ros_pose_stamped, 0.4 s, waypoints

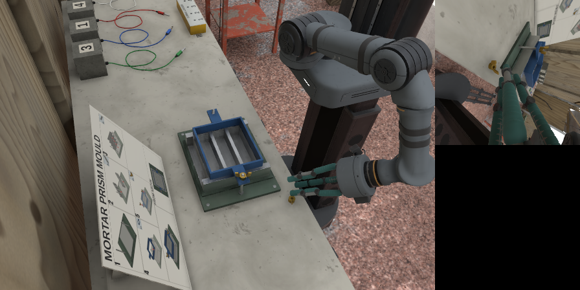R 281 342 57, 62 -47 -63, 78 27 57, 28. Base. Camera 670 805 894, -21 -61 -77, -95 31 1
pose: {position: {x: 0.2812, y: 0.3421, z: 0.0574}, orientation: {x: 0.603, y: 0.670, z: 0.035, w: 0.431}}
gripper: {position: 0.0279}
base: {forward: 0.0000, left: 0.0000, turn_left: 0.000}

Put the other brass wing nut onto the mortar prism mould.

pose: {position: {x: 0.2860, y: 0.3530, z: 0.0637}, orientation: {x: 0.744, y: 0.632, z: -0.010, w: 0.219}}
gripper: {position: 0.0454}
base: {forward: -0.0001, left: -0.0001, turn_left: 0.000}
